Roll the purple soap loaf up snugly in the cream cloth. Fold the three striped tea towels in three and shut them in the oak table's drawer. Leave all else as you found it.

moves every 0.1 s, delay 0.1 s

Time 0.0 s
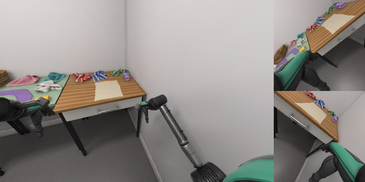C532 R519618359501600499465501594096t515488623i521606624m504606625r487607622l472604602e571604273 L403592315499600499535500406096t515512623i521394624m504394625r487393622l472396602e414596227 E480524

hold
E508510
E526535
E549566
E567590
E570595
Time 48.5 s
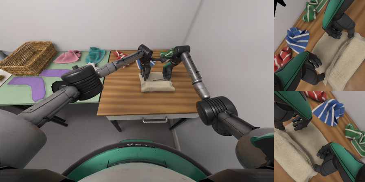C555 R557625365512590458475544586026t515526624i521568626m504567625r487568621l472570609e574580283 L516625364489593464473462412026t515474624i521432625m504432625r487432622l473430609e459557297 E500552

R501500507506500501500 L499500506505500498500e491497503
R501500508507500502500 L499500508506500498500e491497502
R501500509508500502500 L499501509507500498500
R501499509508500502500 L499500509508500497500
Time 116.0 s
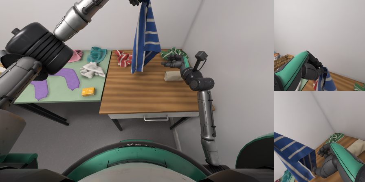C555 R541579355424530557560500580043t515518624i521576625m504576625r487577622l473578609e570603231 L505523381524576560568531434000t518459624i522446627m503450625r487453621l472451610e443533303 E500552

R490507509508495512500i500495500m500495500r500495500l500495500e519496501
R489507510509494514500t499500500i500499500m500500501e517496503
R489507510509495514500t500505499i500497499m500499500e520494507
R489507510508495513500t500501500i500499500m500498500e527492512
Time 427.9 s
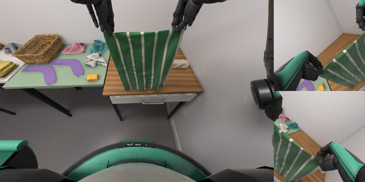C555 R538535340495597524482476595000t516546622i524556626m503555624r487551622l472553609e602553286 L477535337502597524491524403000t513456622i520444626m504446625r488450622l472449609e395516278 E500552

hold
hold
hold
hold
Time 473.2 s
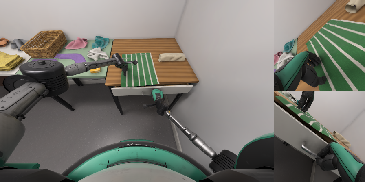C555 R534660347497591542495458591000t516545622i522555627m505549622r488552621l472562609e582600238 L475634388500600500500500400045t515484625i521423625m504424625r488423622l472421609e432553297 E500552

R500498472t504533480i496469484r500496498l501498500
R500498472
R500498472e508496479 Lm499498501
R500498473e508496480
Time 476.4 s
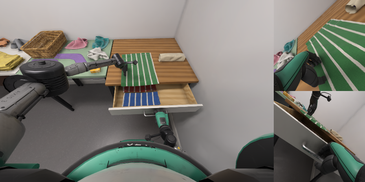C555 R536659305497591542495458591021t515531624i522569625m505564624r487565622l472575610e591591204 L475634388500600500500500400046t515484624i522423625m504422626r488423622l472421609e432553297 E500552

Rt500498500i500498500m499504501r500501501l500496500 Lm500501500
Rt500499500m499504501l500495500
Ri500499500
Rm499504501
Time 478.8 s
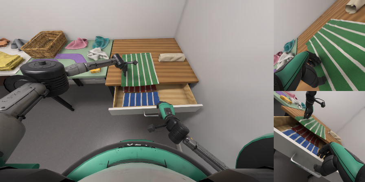C555 R537635305499596528495472596028t515526624i521569625m504569625r487569622l472571610e602586210 L475634388500600500500500400046t515484624i521423625m504424625r488423622l472421609e432554297 E500552

Lm500499501
Lt501499500i501500500
R500500502t500503500i500498500m500497500r500495500l500496500
R501499507498500500500t500505500i500497500m500496500r500494500l500495500
R501498514495500499500m500496500r500494500l500495500
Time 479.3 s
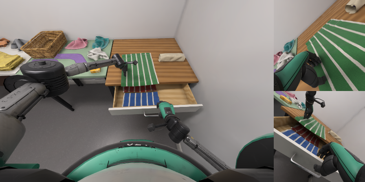C555 R537634305498596527495473596027t515526624i521568625m504568625r487568622l472570610e602586211 L476634388500600500500500400045t515484624i521423625m504423625r488423622l472421609e432554297 E500552

R501496521493500499500t500504500i500497500m500496500r500494500l500494500 Lm500499500
R500495525491500500500t500504500i500497500m500496500r500494500l500494500 Li499500500
R500495527490500500500i500497500m500496500r500495500l500494500 Lm500498500
R501496528490499500500t500504500i500497500m500496500 Lt499500500m500498501
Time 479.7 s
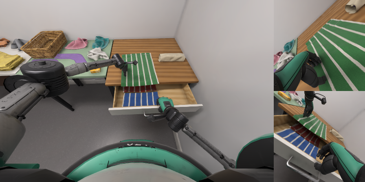C555 R538633313499598519495481598017t515532624i521564625m504563625r487560622l472563610e601589220 L476634388500600500500500400045t515483624i521423625m504423625r488423622l472421609e432554297 E500552

R501500527490499500500t500504500i500497500m500496500
R501505526490500499500i500497500m500496500
R501509526490500499500i500496500
R501511524491500500500
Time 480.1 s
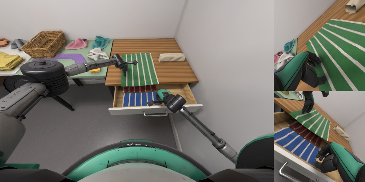C555 R538634323500600504495496600008t516536624i521561625m504558625r487557622l472559610e597593234 L475634388500600500500500400045t515483624i521423625m504423625r488423622l472421609e432554297 E500552

R501515519493500500500m500501500 Lm499498501
R500519513495500500500t500508497i500498499m500498499
R500523508t499501500i500498500m500499500
R500524505499500500500t500506498i500498499
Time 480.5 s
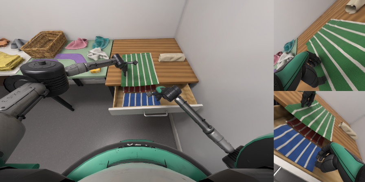C555 R538640330500600493494507600004t515538624i521558625m504557625r487557622l472559610e592595242 L476634388500600500500500400045t515483624i521423625m504423625r488423622l472421609e432554297 E500552

R500520502t501511496i500494498m500497499
R500513502t500497501i500500501m500501501
R500507501
Rm500502501 Lm500498500
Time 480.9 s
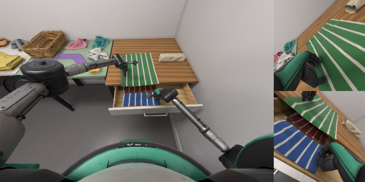C555 R538648332500600492494508599000t515544622i521555624m504554624r487557622l472559610e590596243 L476634388500600500500500400045t515483624i521423625m504423625r488423622l472421609e432554297 E500552

Rt500497501
hold
R500499499 Lt501500500m501498501
R500500495
R500500490e506498495
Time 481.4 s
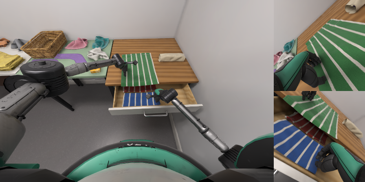C555 R538648332500600492494508600004t515537624i521556626m504556625r487557622l472559610e590596243 L476634388500600500500500400046t515483624i521423625m504422625r488423622l472421609e432554297 E500552

R500500484 Li501500500
R501499480499500500500 Lt500501500
R501500478
R501500478
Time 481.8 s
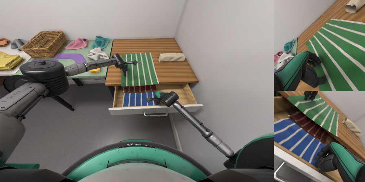C555 R538648326500600492494508600002t515539624i521556626m504556625r487557622l472559610e593595239 L475634388500600500500500400046t515484624i521423625m504422625r488423622l472421609e432554297 E500552

R500502475t499491503
R500503472t499486504
R501503472t499483505 Lt500499500i499499500
R501503473t499481505 Lm499498501
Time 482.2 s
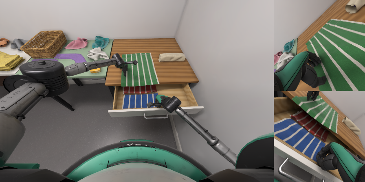C555 R539647318500600492495508600000t515549621i521559626m504557625r487557622l472559610e596594232 L476634388500600500500500400046t515484624i522423625m504423625r488423622l472421609e432553297 E500552

R500503473t499479505 Lm499498501
R500503473t499477505
R500503472t499475505
R501504472t500475505
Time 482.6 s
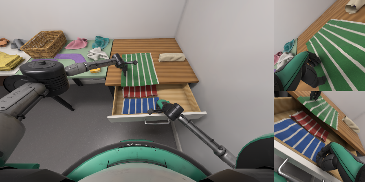C555 R539647309500600492495508600000t515545622i521557626m504557625r487557622l472559610e599592226 L476634388500600500500500400046t515484624i521423625m504423625r488423622l472421609e432553297 E500552

R501504472t500476504 Lt500499501
R501504473t500477504 Lm500497501
R500504472t500478503e508490484
R500504474e508490485 L499502499
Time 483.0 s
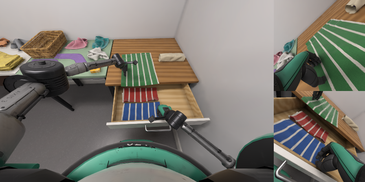C555 R540647300500600492495508600004t515538624i521556626m504557625r487557622l472559610e602589219 L476634388500600500500500400046t515483625i521423625m504423625r488423622l472421609e432553297 E500552

R500504477e506492487
R500504483e504494490 Lm500498501
R500504489 Lt501501500
Rt501485502
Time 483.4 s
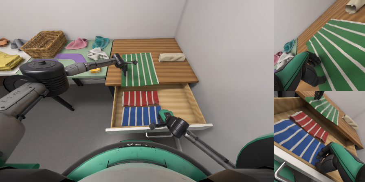C555 R540647293500600492495508599008t514534625i521556626m504557625r487557622l472559610e604585215 L476634388500600500500500400045t515483625i521423625m504422625r488423622l472421609e432553297 E500552

Rt501486502 Lt500501499
Rt501487502
R499503497t501482502i500504500m500504500r500504500l500504500 Lm500498500
R499501503t501476501i500510500m500510500r500509500l500507500
R499498511t502469499i500515500m500514500r500511499l499513500
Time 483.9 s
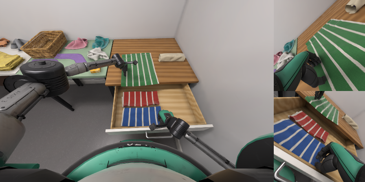C555 R540647293500600491494509599011t514533625i521558626m504558625r487559622l472561610e604585215 L476634388500600500500500400046t515484624i521423625m504422625r488423622l472421609e432553297 E500552

R499494520501500500500t502464496i500517500m500517500r500513500l500512500
R498489527t502471496r500511500l500512500 Lm501499501
R498486530502499500500t502482496r500509500l501509499 Li501500500
R498485532t500504500
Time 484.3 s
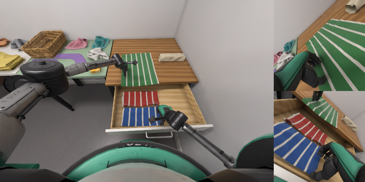C555 R539644302500600492494508600063t517498623i521576626m504576625r487574622l472576610e602588220 L475634388500600500500500400046t515484624i521422625m504422625r488423622l472421609e432554297 E500552

R499486532502499500500t499517502r500503500 Lm500500501
R499485532502498500500t498518503l500501500
R499485531502498500500t499512501
R499485531502499500500t499506500
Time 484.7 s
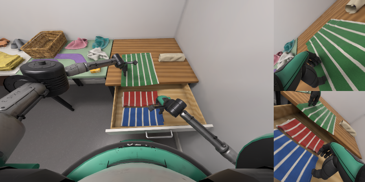C555 R539638314500600495492506600050t516512624i521577626m504577625r487578622l472580609e599592229 L475634388500600500500500400046t515484624i522423625m504422626r488423622l472421609e432554297 E500552

R499486531502499500500
R499486532502499500500 Lm499500500
R499487532502499500500
R499488532501499500500
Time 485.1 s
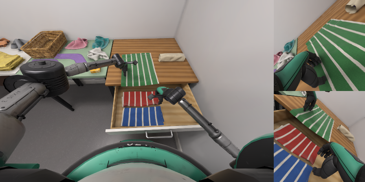C555 R538633328500600497490503599046t515516624i521577626m504577625r487578622l472580609e596593239 L475634388500600500500500400046t515484624i522423625m504422625r488423622l472421609e432554297 E500552

R499488532501498500500
R499487532e494497527
R499487532502499500500
R498488532
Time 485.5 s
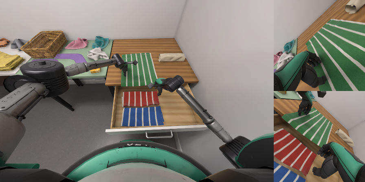C555 R537628341501600498488502599046t515516624i521577626m504577625r487578622l472580609e592593250 L475634388500600500500500400046t515484624i522423625m504422625r488423622l472421609e432554297 E500552

R498488532501498501500
R499488532501498500500
R499491532
R499494533501499500500
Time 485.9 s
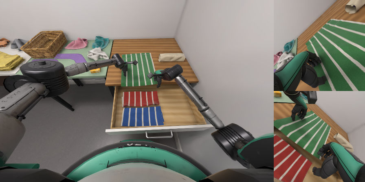C555 R537623354500600499486501599046t515516624i521577626m504577625r487578622l472580609e588591260 L475634388500600500500500400046t515484624i522423625m504422625r488423622l472421609e432554297 E500552

R499498533
R499500534501499500500 Lm500500501
R499502534501499500500
R498501534
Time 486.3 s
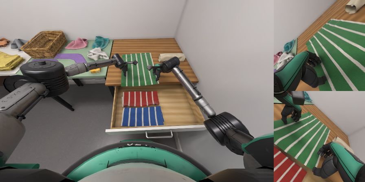C555 R536622368500600499485501599046t515516624i521577626m504577625r487578622l472580609e582588270 L475634388500600500500500400046t515484624i522423625m504422625r488423622l472421609e432554297 E500552

R498501534501499500500 Lm501500500
R499502534501499500500
R500505533
R499509532500499500500
